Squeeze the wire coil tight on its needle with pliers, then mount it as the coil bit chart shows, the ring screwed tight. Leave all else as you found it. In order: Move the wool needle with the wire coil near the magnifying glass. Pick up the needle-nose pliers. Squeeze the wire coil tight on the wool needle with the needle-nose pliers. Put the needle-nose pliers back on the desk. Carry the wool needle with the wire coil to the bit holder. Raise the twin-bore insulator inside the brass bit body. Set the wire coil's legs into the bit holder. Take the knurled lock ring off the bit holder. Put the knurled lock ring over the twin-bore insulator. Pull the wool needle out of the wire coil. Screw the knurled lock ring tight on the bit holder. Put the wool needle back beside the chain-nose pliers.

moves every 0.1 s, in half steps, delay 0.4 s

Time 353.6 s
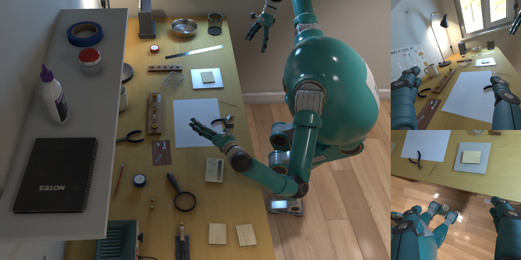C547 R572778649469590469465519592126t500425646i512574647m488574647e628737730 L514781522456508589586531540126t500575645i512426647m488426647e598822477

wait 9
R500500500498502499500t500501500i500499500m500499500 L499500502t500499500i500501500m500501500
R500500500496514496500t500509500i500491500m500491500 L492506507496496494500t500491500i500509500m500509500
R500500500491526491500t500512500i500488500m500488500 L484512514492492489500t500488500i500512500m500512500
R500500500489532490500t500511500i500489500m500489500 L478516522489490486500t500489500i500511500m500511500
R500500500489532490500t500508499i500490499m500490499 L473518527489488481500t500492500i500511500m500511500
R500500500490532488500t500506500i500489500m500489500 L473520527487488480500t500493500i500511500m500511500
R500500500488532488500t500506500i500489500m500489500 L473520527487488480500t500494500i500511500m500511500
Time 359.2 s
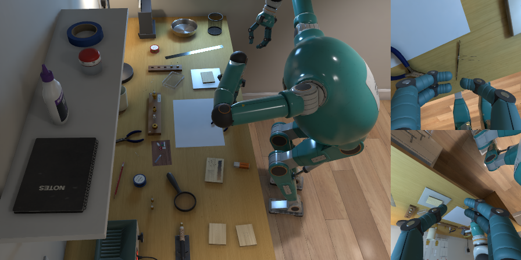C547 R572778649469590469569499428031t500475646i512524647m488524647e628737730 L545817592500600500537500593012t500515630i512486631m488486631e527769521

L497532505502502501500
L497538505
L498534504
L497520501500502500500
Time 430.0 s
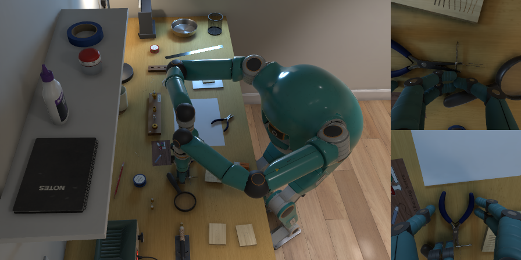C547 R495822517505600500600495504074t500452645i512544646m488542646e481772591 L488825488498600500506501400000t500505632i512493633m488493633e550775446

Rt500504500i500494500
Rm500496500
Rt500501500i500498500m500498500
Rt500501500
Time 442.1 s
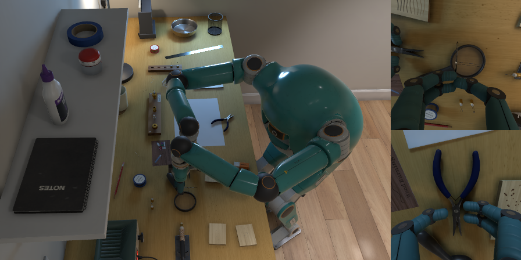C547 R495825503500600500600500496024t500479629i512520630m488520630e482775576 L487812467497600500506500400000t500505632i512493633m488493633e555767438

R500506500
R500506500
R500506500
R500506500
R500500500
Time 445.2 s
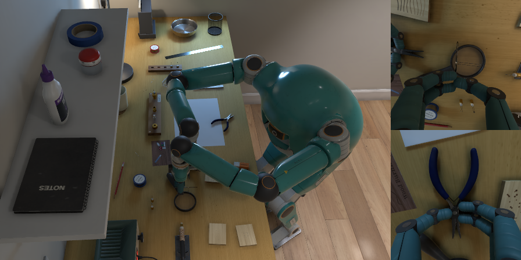C547 R495827503500600500600500496009t500485629i512512630m488511630e482776576 L487812467497600500506500400000t500505632i512493633m488493633e555767438

R500486500
R497470501
R495458502498502499500
R478444509494506504500
R457434519491512509500
R439436528488520510500
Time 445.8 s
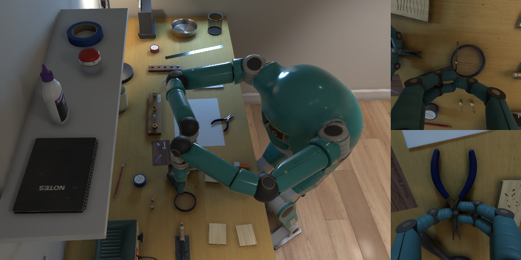C547 R495825503500600500600500496009t500485629i512512631m488511630e482775576 L487812467497600500506500400000t500505632i512493633m488493633e555767438

R430444530488524510500
R426462533489530508500
R428476534490534506500
R428486534493536505500
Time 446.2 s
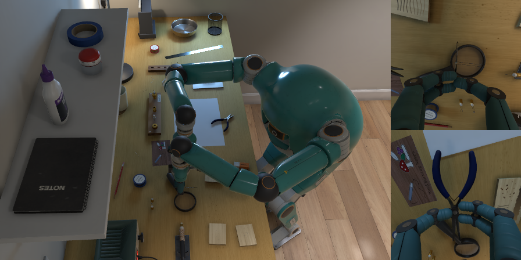C547 R488813505495600495599504489009t500485629i512512631m488510630e481769580 L487812467497600500506500400000t500505632i512493633m488493633e555767437

R429488532493536505500
R430490533493536505500i500495497
R430490534491538505500
R428496534495538502500
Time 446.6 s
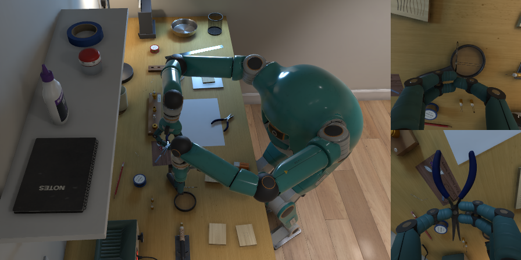C547 R472805512488599489594507466009t500485629i512512631m488510630e481765590 L487812467497600500506500400000t500505632i512493633m488493633e555767437

R429502532496538498500 L500500504
R430510530498536495500 L501502521
R428514529499536493500 L504502542
R430516530500536491500 L504504569501500498500
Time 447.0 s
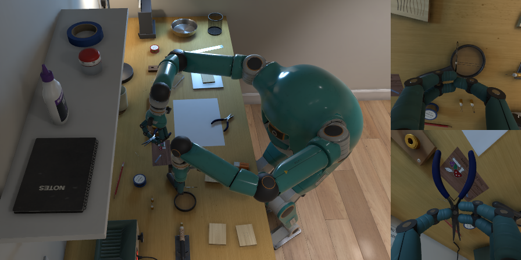C547 R457803519482598488581508441009t500485629i512512631m488510630e482764597 L487812467497600500506500400000t500505632i512493633m488493633e555767437

R430518528501536489500 L505506589
R430522528501536489500 L504512596499500497500
R431528526502534487500 L505520589499500497500
R442538523504528487500 L505526572501500498500
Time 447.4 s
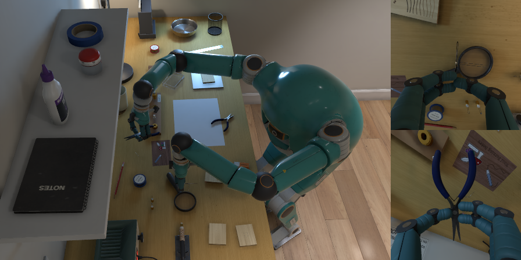C547 R441806526484598492562504422009t500485629i512512631m488510630e482764597 L487812473497600500506500400000t500505632i512493633m488493633e554768439

R454546517505520485500 L506528552
R467542513504514487500 L505524536503500499500
R478534509505510489500 L502518528
R489518504 L501510516
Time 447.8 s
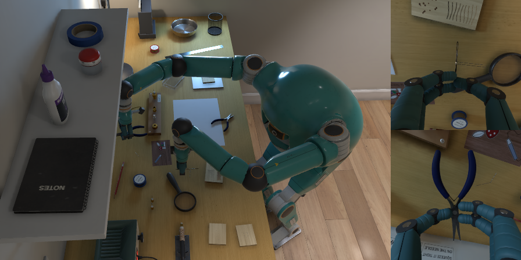C547 R427811532491600496540500408009t500485629i512512631m488510630e481766591 L488815492499600499506499400000t500505632i512493633m488493633e549769449

hold
hold
hold
R500508500 L499508497
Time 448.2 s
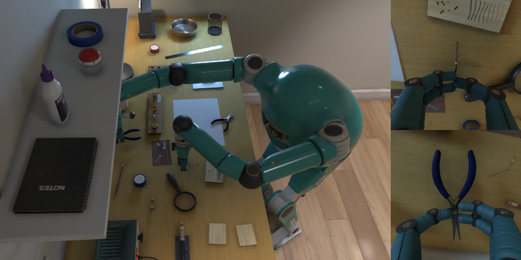C547 R420819535501600500531500405009t500485629i512512631m488510630e481767578 L489820500500600500506500400000t500505632i512493633m488493633e547772453

R500516500 L499514497
R500522500 L500516500
R500520500 L500514500
R500516500 L500512500
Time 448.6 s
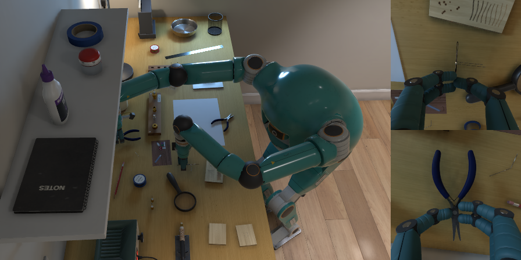C547 R420819535500600500531500405009t500485629i512512631m488510630e481767577 L489820500500600500506500400000t500505632i512493633m488493633e547772454

R501514498 L500510500
R501510498 L500508500
R500508500 L500506500
R500506500 L500504500
